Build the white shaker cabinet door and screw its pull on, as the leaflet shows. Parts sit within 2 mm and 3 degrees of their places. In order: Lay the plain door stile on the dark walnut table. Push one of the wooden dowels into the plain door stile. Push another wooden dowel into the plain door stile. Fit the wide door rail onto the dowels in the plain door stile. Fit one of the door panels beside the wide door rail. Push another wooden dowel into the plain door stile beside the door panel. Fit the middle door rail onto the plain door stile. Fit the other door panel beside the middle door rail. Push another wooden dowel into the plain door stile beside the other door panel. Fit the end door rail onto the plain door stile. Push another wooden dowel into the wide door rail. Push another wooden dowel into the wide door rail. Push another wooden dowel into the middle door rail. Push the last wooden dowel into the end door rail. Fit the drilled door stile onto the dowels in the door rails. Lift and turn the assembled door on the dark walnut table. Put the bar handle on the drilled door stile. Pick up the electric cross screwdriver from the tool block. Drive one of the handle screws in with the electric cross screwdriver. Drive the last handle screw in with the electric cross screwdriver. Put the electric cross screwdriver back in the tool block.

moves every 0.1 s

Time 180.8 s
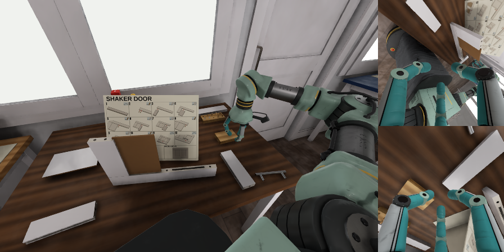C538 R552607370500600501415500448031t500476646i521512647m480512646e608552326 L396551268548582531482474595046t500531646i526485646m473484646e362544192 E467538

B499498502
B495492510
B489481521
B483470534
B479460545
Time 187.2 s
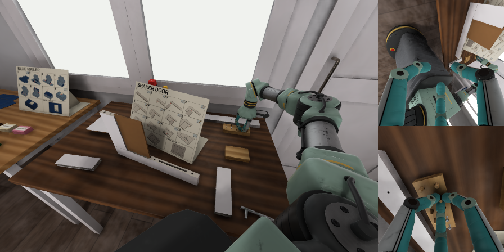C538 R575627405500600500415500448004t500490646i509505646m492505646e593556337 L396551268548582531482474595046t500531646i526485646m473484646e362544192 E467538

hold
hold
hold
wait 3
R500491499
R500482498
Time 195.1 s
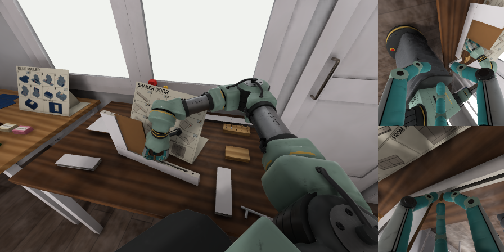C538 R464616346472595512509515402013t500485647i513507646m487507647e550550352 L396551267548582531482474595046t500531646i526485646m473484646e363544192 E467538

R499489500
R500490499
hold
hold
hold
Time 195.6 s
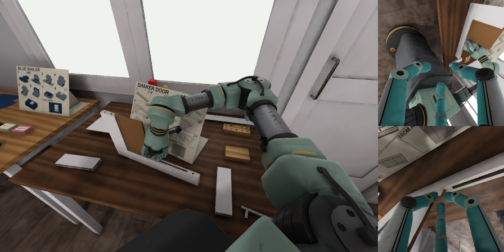C538 R464613346472595512509515402013t500485647i513507646m487507647e549548352 L396551267548582531482474595046t500531646i526485646m473484646e363544192 E467538

R501498500
hold
Rt500505500i497498500m503498500
Ri496498500m504498500
Rt500506500i496498500m504498500
Rt500505500i496498500m505498500
Rt500505500i496498500m504497500
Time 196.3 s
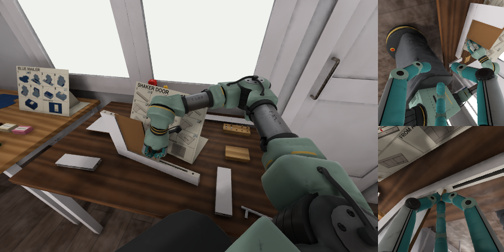C538 R464613346472595512509515402003t500491647i509505647m491505647e549548352 L396551267548582531482474595046t500531646i526485646m473484646e363544192 E467538

Rt500505500i496498500m504497500
R501499499500500501500t500502499i499499499m502499499
Rt500504497i495497497m505497497
Rt500506497i494496497m506496496
Rm506496497
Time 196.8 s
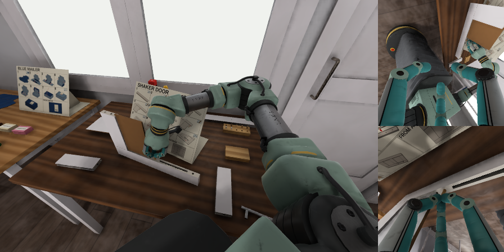C538 R464613346472595512509515402000t500493647i507504647m493504647e550548352 L396551268548582531482474595046t500531646i526485646m473484646e363544192 E467538

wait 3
R501501500
R500502500
R500505500
R500507500
R500510500
R500510500t500507496i492495495m509494495
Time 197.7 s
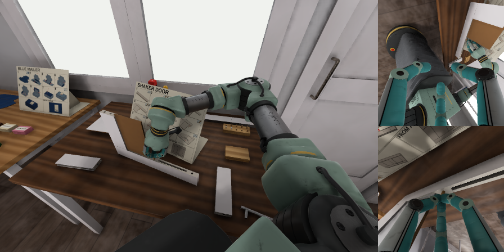C538 R464614347471595512509515402000t500494647i506503646m494505647e549549352 L396551268548582531482474595046t500531646i526485646m473484646e363544192 E467538

R501512500i493496496m508494495
R501515500
R501516500
R501517500
R501517500500500499500
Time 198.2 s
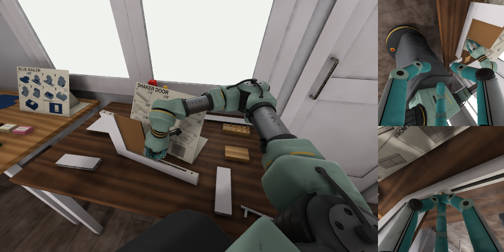C538 R463615347471595513509516402000t500495646i506504646m495504646e549551353 L396551268548582531482474595046t500531646i526485646m473484646e362544193 E467538

R501517500
hold
R501516500499500499500
hold
hold
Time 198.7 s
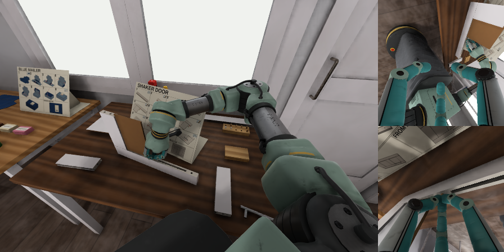C538 R463616348470595513509517402000t500496645i506504646m496505646e549552353 L396551268548582531482474595046t500531646i526485646m473484646e362544194 E467538

hold
R501510500
R502505499
R504496499499500499500
R505486498500500500500e504489499
R506479497
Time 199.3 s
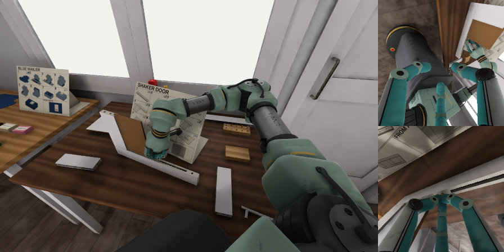C538 R464615347471595513509516402000t500495646i506503646m496506647e550550352 L396551268548582531482474595046t500531646i526485646m473484646e363544192 E467538

R506475497
R505480497t500507497i491495495m508492495
Rt500509496i490494494m509492494
Rt500510495i488493493m511491493
R501498500i487493492m512491492
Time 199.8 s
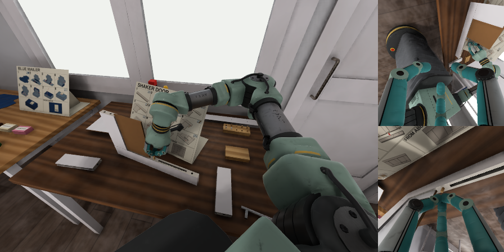C538 R465609346471595513509516402000t500494647i507504647m495505647e552546352 L396551267548582531482474595046t500531646i526485646m473484646e363544192 E467538

Rt500511494i486492491m513490491
Rt500509495i489494493m510492493
R507496497499500501500t500504498i495498497m503495497 L501503502498497500500t500509500i508496500m492496500
R517493494496499503500 L499511508494493500500t500517500i515491500m485492500
R533487489491498505500t500504498i495498497 L495524519488485501500t500516500i515492500m486492500
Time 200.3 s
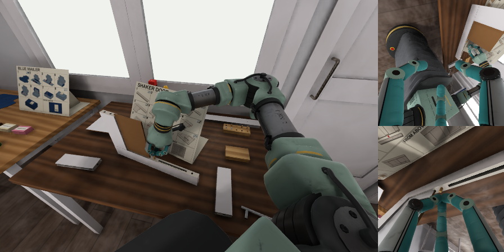C538 R468608345469594511509515401000t500494647i507504647m494506647e554546351 L396553269547583531478477595068t500543647i536479647m464479647e363544193 E467538

R550481484486497507500t500504498 L492538530482477501500
R565476479482497508500 L490548538478470502500
R574472476479496510500 L489555542477466503500m498499500
R577471474478496510500 L488558544477463505500
R576471474478496511500t500504498 L487559544478461506500
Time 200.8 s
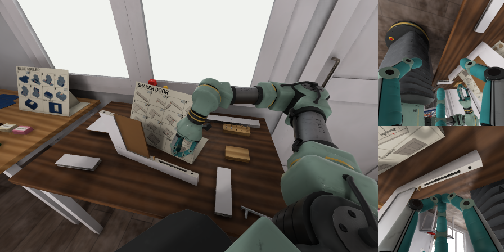C538 R493599336459590487513491401000t500494647i507504647m494505647e584550343 L391573284534592521441503581081t500549647i542476646m458476646e362547205 E467538

R568474475480496509500 L486560545479460506500
R556478479483497508500i495498497 L486560544481459507500
R539484485488497506500 L486561545482459508500
R522490491 L486561545484459509500
L486560544485459510500
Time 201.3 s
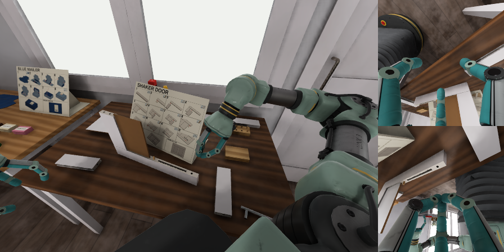C538 R510592330451582469518475405000t500494647i507505647m494505647e606553328 L384598301516598510407511536081t500549647i542476646m458476646e364553225 E467538

L486559543487459511500
L488553538489462511500
Rt500503497m504496497 L490543532493469510500
L493529521496478507500
Rt500503498 L496515511498488505500
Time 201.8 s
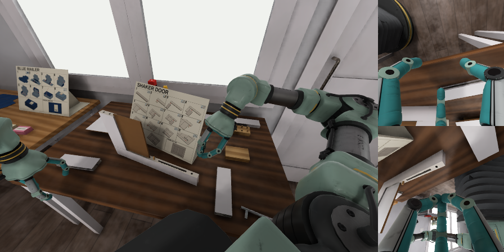C538 R511591329451582469518475405000t500493646i507504647m494505647e606553327 L379616314501600500400501491081t500549647i543476646m458476646e371560243 E467538

L498506504
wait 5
R499499498
hold
hold
hold
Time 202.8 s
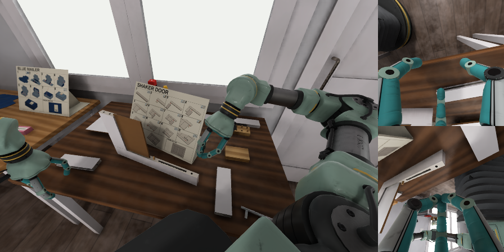C538 R511592329451582469518475405000t500493646i507504647m494505647e606553327 L379617315500600500401500489081t500549647i543476646m458476646e373561245 E467538

B500501499
B505506494
B513516485
R497499499 B523528474
B530538464
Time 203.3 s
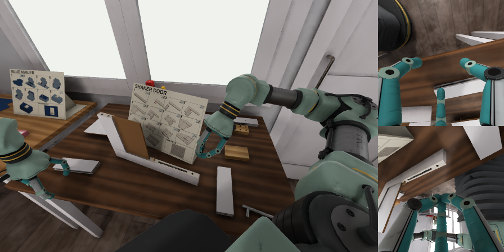C538 R509592329451581469518475405000t500493646i507504647m494505647e603553328 L378616315499600500401499489081t500549647i543476646m458476646e370561245 E467538

R494499499500500499500 B537545457
B540549454
B541549453
B538546456
B533540461
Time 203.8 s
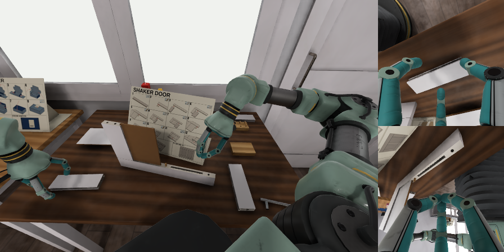C538 R511592329452582469518474405000t500493646i507504647m494505647e607553327 L380617316500600500401500489081t500549647i543476646m458476646e373561245 E467538

B525531470
B516520480
B507509492
hold
hold
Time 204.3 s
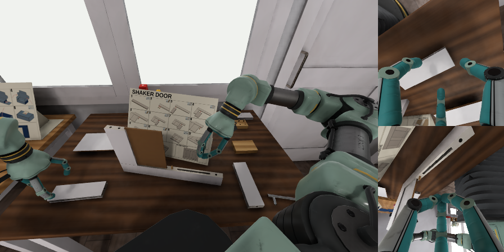C538 R511592329452582469518475405000t500493646i507504647m494505647e607553327 L380617315500600500401500489081t500549647i543476646m458476646e373560245 E467538

hold
R498499500
Rt500504499
hold
Rt500504498
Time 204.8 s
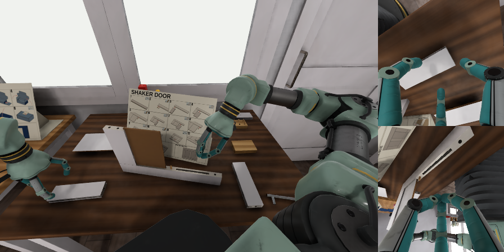C538 R511592329452582469518474405000t500494647i507504647m494505647e606553327 L379617315500600500401500489081t500549647i543476646m458476646e373561245 E467538

hold
hold
hold
hold
E509500
E533500
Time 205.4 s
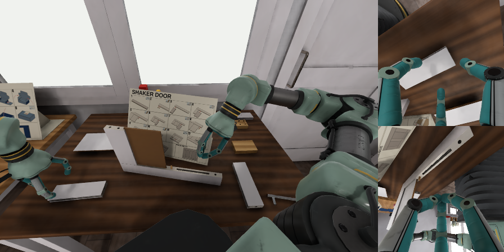C538 R512592329451582469517474405000t500494646i507504647m494505647e607553326 L380617317500600500400500490081t500549647i543476646m458476646e373561247 E468538

E568500
E603500
E627500
E636500
E627500
